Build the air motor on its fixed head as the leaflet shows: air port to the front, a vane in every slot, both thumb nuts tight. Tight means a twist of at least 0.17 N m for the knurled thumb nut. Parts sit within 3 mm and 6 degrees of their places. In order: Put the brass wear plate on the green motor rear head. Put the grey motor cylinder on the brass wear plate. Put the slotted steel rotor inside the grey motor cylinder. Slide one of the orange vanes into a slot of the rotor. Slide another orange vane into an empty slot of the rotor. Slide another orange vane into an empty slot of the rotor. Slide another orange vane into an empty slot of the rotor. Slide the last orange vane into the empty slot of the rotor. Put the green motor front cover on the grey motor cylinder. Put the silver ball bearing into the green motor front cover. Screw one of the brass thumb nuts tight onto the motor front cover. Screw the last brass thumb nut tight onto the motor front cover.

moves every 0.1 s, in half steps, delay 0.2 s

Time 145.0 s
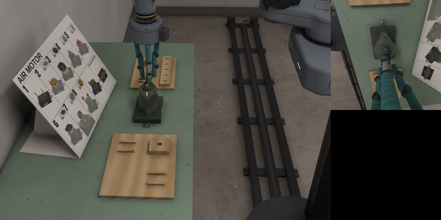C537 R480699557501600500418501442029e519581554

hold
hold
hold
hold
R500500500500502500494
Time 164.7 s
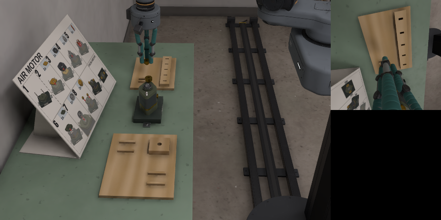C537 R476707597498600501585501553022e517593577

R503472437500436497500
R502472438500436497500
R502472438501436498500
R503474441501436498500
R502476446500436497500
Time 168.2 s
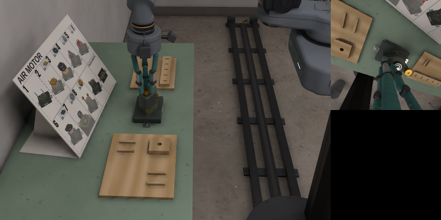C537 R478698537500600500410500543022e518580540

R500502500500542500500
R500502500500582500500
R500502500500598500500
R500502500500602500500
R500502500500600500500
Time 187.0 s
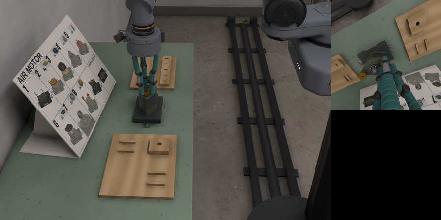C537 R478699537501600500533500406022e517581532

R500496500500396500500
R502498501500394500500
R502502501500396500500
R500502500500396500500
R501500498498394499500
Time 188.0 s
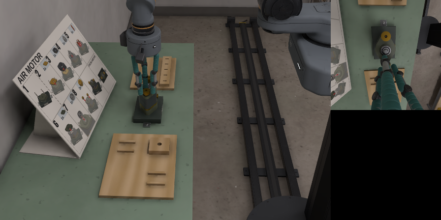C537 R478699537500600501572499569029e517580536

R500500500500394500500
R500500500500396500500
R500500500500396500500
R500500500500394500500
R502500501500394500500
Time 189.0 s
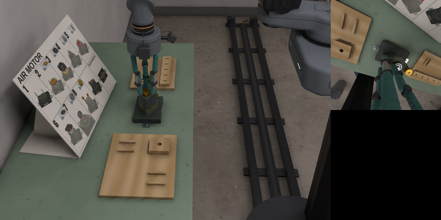C537 R478699537501600501407500536029e518581540

R500500500500396500500
R500500500500396500500
R500500500500402500500
R500500500500440500500
R500500500500478500500
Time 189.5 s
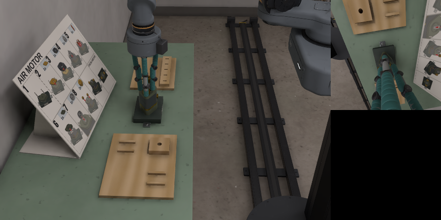C537 R478699537500600500419500441029e518581542

hold
R500500500500502500487
hold
hold
hold
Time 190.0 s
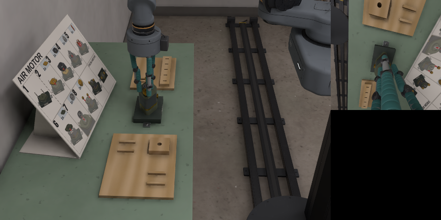C537 R478699537500600500438500421028e519581542

hold
R500500500500500500493
hold
hold
hold
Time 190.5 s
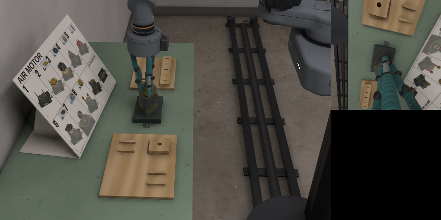C537 R478699537500600500438500422022e519581542

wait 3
R500502500498544499500
R500502500498588499500
R500502500500604500500
R500502500500604500500
R500502500500606500500
R500502500500604500500
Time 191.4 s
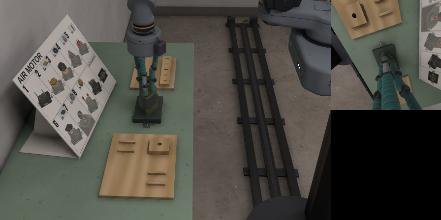C537 R478699537500600500404500473022e518581542

R500502500500604500500
R500502500500606500500
R500502500500606500500
R500502500500606500500
R500502500500606500500
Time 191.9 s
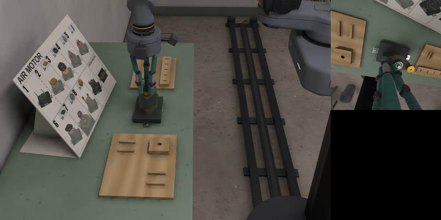C537 R478699537500600500419500559022e517580540

R500502500499606502500
R500502500499604502500
R500502500500602500500
R500502500500606500500
R500502500500606500500
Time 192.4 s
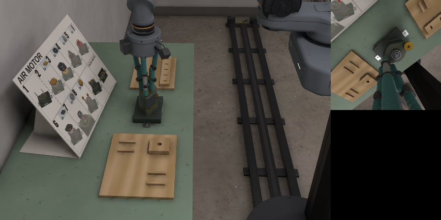C537 R478699537500600500506500600022e517580538

R500502500500604500500
R500502500500604500500
R500502500500606500500
R500502500500606500500
R500502500499606502500
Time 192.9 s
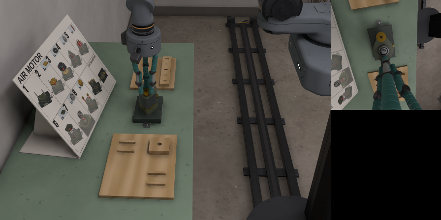C537 R478699537501600500591499540022e516580536

R500502500499606502500
R500502500500604500500e498500499
R500502500500604500500
R500502500500604500500
R500502500500604500500
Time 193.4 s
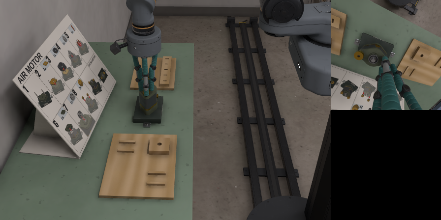C537 R478699537500600500583500444022e517580534

R500502500500604500500
R500502500500598500500
R500502500500560500500
R500502500500520500500
hold
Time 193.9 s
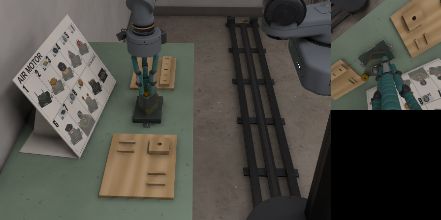C537 R478699537500600500505500400022e517581532

hold
R500502500500456500514
R500502500500412500507
R500502500500396500500
R499500502500398500500
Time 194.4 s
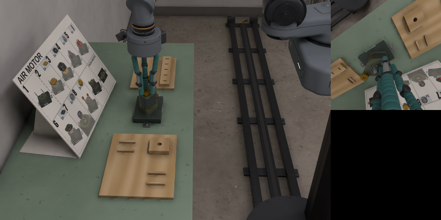C537 R478699537500600500523500403026e517581532

R500498500500396500500
R500500500500398500500
R500500500500398500500
R500500500500398500500
R500500500500398500500
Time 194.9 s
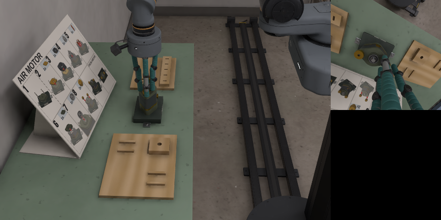C537 R478699537500600500594500466029e516580534

R500500500498398499500
R500500500498398499500
R499500502500398500500
R500500500500398500500
R500500500500398500500
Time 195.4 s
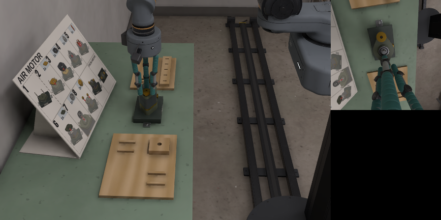C537 R478699537501600500586499551029e516580537

R500500500500398500500
R500500500500398500500
R500500500500398500500
R500500500500400500500
R500500500498400499500
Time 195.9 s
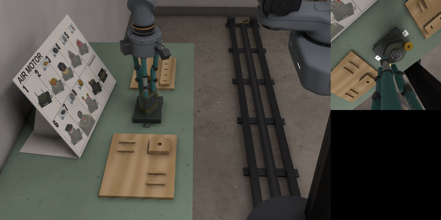C537 R478699537500600500496500600029e517580538

R500500500500398497500
R500500500500396500500
R500500500500396500500
R500500500500398500500
R500500500500398500500
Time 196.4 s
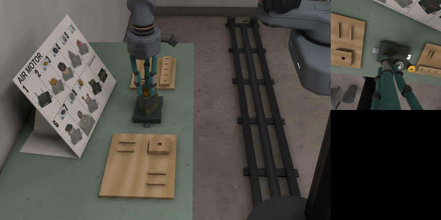C537 R478699537500600500415500553029e517581540

R500500500500398500500
R500500500500398500500
R500500500500398500500
R500500500500406500500
R500500500500442500500
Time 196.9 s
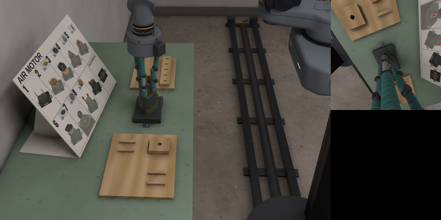C537 R478699537500600500405500468029e518581542

R500500500500480500500
hold
R498500499500500500488
hold
hold
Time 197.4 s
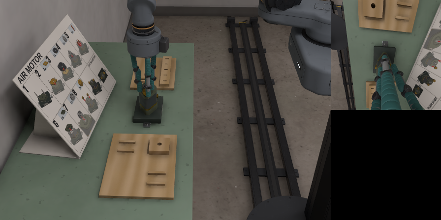C537 R478699537501600500429501429029e518582542

hold
R500500500
hold
R500500500500500500493
hold
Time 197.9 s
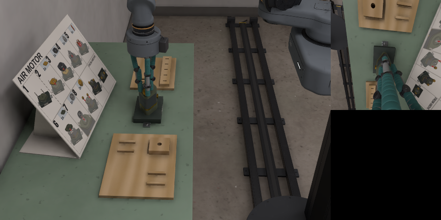C537 R478699537501600500429501429022e518582542

hold
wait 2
R500500500500544500500
R500500500500590500500
R500500500500604500500
R500500500500606500500
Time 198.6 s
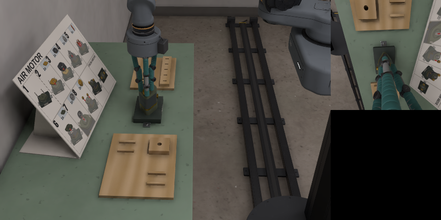C537 R478699537501600500420501440022e518582542

R500500500500604500500
R500500500500604500500
R500500500500606500500
R500500500500602500500
R500500500500576500500
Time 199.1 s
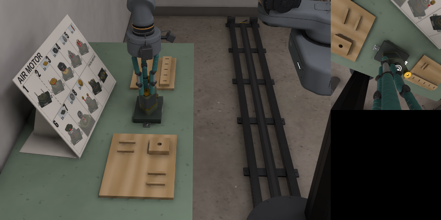C537 R478699537501600500410501544022e517581541

R500500500500548500500
R500500500500536500500
R500500500500536500500
R500500500500536500500
R500500500500534500500
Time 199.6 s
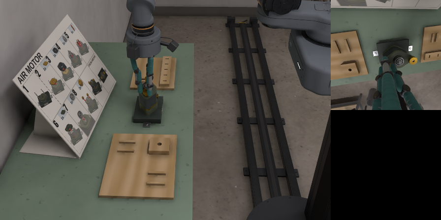C537 R478699537501600500447500585022e517581539

R500500500500534500500
R500500500500534500500
R500500500500534500500
R500500500500534500500
R500500500500534500500
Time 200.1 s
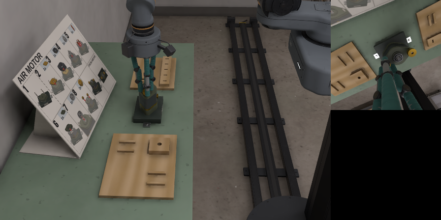C537 R478699537501600500481500598022e516580539

R500500500500540500500
R500500500500566500500
R500500500500590500500
R500500500500604500500
R500500500500602500500
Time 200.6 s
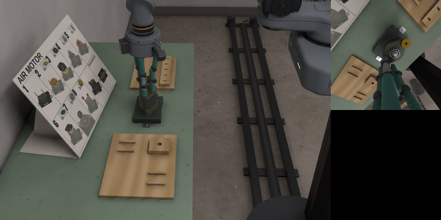C537 R478699537501600500530500595022e516580538

R500500500502576501500
R500500500502548501500
R500500500500536500500
R500500500500536500500
R500500500500534500500
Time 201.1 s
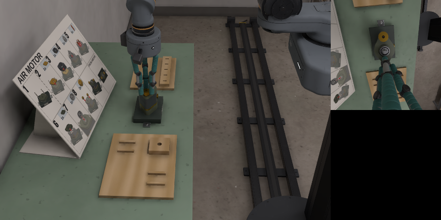C537 R478699537501600500585499552022e516580536

R500498500500538500500
R500498500500564500500
R500498500500592500500
R500498500500604500500
R500498500500606500500
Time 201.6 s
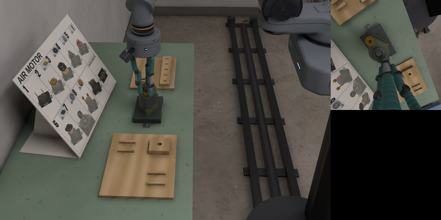C537 R478699537501600500600499506022e516580535

R500498500502606501500
R500498500502604501500
R500498500500604500500
R500498500500598500500
R500498500500564500500
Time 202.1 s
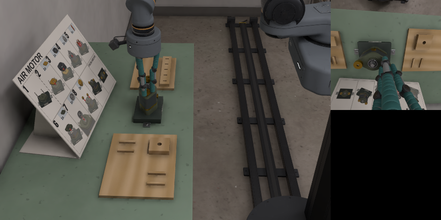C537 R478699537501600500559500419022e517581533

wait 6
R502498501
hold
hold
R502498501500514500490
R502498501500528500500
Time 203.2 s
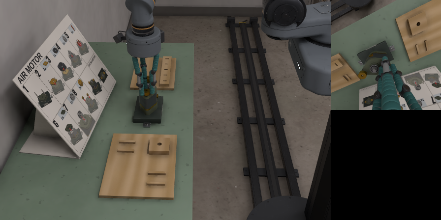C537 R478699537501600500525500403022e517581532

R502498501500534500500
R502498501500532500500
R502498501500524500500
R502498501500516500500
R502498501500514500500
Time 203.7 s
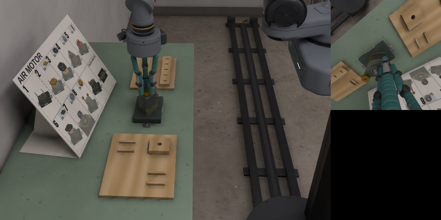C537 R478699537501600500504500400021e517581532

R502498501500514500500
R502498501500512500500
R500500500500498500500
hold
hold
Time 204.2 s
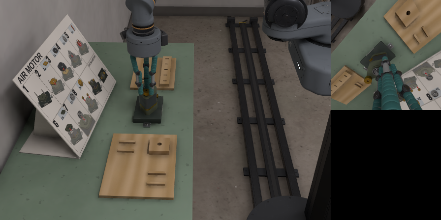C537 R478699537501600500492500400022e517581532

hold
hold
R500500500500498500514
R500500500500498500507
hold
hold
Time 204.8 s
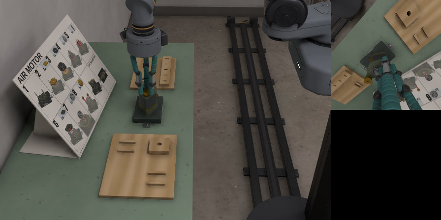C537 R478699537501600500494500400023e517581532

hold
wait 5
R500482500
R499462502
R494460501503496510500
R487470500502492520540
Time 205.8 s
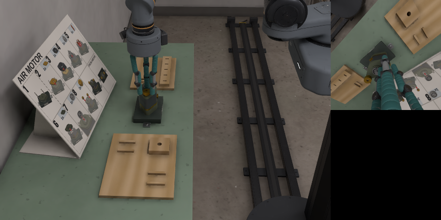C537 R478699537501600500495500400029e518580532

R483474499505490526540
R478474498504490531540
R478474498505488532500
R477474500505488532500
R481480498503492525500
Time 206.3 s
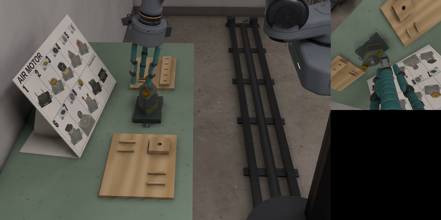C537 R474689537481598502502502400043e527572529

R487488500503494515500
R490492503503496510500
R487490500500496510500
R488490499500496510500
R496490505501496511500e509494540
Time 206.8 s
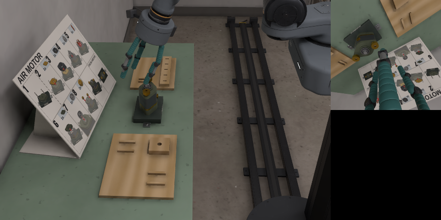C537 R470684537461592503508507401069e532567530

R493484502502494517500
R490480503503492522500
R487478500502490524500
R482478496502490524500
R484482495501490521500e514508521
